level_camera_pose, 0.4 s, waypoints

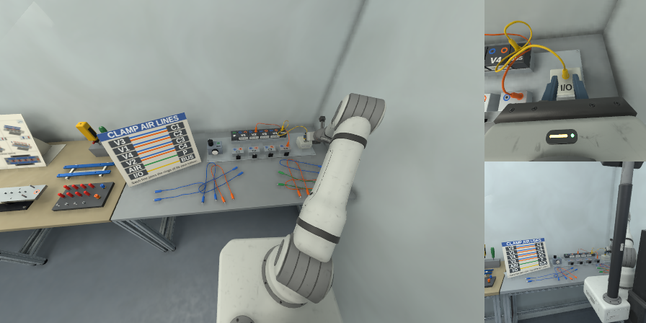R 408 657 766, -6 67 74, 100 -1 9, 29. Base. Camera 755, 0 76 65, 100 0 0
R602664442494567574600499509029 B500500500

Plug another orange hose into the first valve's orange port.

R590654423492581558599499515029
